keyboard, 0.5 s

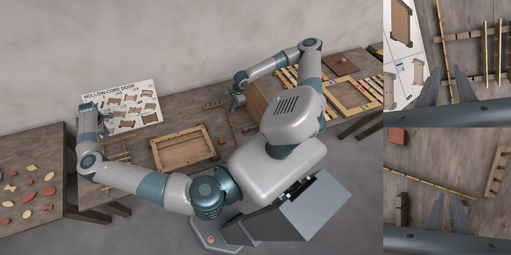R 279 961 735, 0 100 0, -33 0 94, 14. L -487 987 537, 0 100 0, 33 0 -94, 30. Base. Camera 1904, 2 85 52, 100 -2 0

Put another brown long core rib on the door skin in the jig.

L> a2 f67
